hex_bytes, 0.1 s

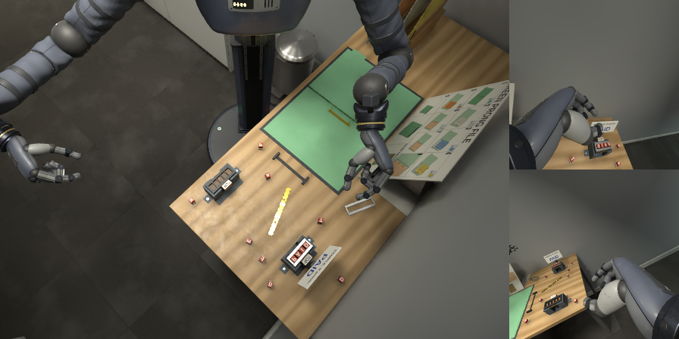R -436 692 274, 81 57 14, 17 0 -99, 22, tips 15 21 124, 15 73 125, 6 44 74, -10 41 66, -21 39 60. L 217 663 202, -55 53 -65, -77 -1 64, 7, tips 15 -31 123, 15 -63 124, 7 -43 74, -10 -40 65, -21 -39 59. Base. Camera 981, -1 93 36, 100 1 0

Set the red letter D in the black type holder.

800800800800800800C6D80080080080080080080080080080080080080080080071776A88486B7CF7C2DAF800800800800800800800800800800800800800800800800800800
